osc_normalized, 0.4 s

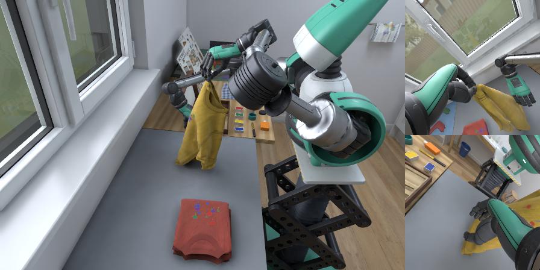R 478 -173 125, 0 -1 -100, -99 12 0, 46, tips 15 16 124, 22 77 125, 4 77 125, -12 78 122, -28 80 109. L 413 -50 433, 30 0 -95, -95 -5 -30, 0, tips 15 -45 121, 16 -59 126, 5 -57 126, -12 -50 122, -28 -52 109. Base. Camera 356 834 783, 7 -83 -56, -99 -11 4

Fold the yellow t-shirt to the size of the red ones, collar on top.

[0.000, 0.000, 0.000, 0.000, 0.000, 0.000, 0.05, 0.000, 0.000, 0.000, 0.000, 0.000, 0.000, 0.000, 0.000, 0.000, 0.000, 0.000, 0.000, 0.000, 0.000, 0.000, 0.000, 0.000, 0.000, 0.000, 0.000, 0.000, 1.00, 0.000, 0.000, 0.000, 0.000, 0.000, 0.000, 0.000, 0.000, 0.000, 0.000, 0.000, 0.000, 0.000, 0.000, 0.000, 0.000, 0.000, 0.000]
